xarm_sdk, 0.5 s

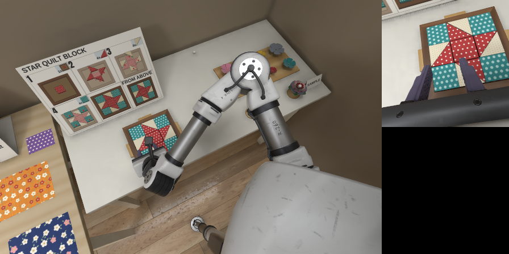R 309 473 82, 48 49 -73, 71 -70 1, 46. Base. Camera 143 273 814, 38 10 -92, 32 -95 3
arm.set_servo_cartesian([309.5, 472.8, 81.9, 179.5, -43.2, 46.0])
arm.set_gripper_position(358)
base.move(0.0, 0.0, 0.0)

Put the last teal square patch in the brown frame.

arm.set_servo_cartesian([340.1, 448.8, 142.2, 179.5, -43.2, 46.0])
arm.set_gripper_position(850)
